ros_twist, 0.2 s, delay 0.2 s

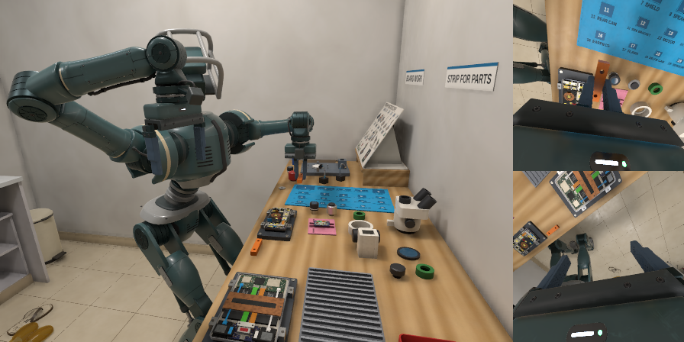R 337 -343 332, 0 0 -100, 0 -100 0, 110. L 343 217 137, 0 0 -100, 94 33 0, 17. Base. Camera 808 -750 484, -54 79 -29, 83 55 -5

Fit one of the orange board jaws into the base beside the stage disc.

right_twist: {linear: {x: 0.000, y: 0.000, z: 0.000}, angular: {x: 0.00, y: 0.00, z: 0.00}}
right_gripper: {position: 0.110}
left_twist: {linear: {x: -0.039, y: 0.235, z: -0.001}, angular: {x: 0.00, y: 0.00, z: 0.00}}
left_gripper: {position: 0.000}
cmd_vel: {linear: {x: 0.000, y: 0.000}, angular: {z: 0.00}}
